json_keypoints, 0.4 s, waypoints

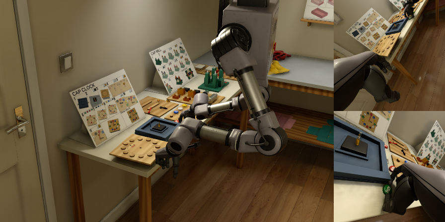R 339 -336 -1, 0 0 -100, 75 -66 0, 13, tips 15 26 108, 22 63 110, 5 44 66, -12 42 59, -28 39 53. L 240 251 113, 0 0 -100, -72 70 0, 63, tips 15 -8 124, 24 -86 125, 5 -86 125, -11 -40 66, -27 -38 59. Base. Camera -193 1593 1037, 29 -86 -42, -95 -32 0
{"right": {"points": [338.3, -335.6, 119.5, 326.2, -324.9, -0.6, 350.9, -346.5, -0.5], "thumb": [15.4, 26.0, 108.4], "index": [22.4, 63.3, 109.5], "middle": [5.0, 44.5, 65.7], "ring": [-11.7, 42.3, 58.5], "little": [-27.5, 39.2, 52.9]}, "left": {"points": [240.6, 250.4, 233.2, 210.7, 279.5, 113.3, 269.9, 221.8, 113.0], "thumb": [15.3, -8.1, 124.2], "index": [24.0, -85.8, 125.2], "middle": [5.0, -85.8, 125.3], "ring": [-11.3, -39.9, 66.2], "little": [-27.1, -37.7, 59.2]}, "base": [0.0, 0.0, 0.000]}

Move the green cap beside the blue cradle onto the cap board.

{"right": {"points": [338.2, -348.7, 142.2, 330.7, -342.2, 22.2, 345.8, -355.3, 22.2], "thumb": [16.4, 35.0, 105.4], "index": [21.4, 54.3, 105.5], "middle": [5.0, 45.1, 64.1], "ring": [-11.6, 43.1, 56.9], "little": [-27.4, 39.7, 52.1]}, "left": {"points": [240.4, 250.4, 233.2, 210.5, 279.7, 113.4, 269.8, 221.8, 113.1], "thumb": [15.3, -8.4, 124.2], "index": [23.8, -86.1, 125.2], "middle": [5.0, -86.5, 125.4], "ring": [-11.5, -39.7, 65.6], "little": [-27.1, -37.7, 59.1]}, "base": [0.2, -0.2, 0.000]}
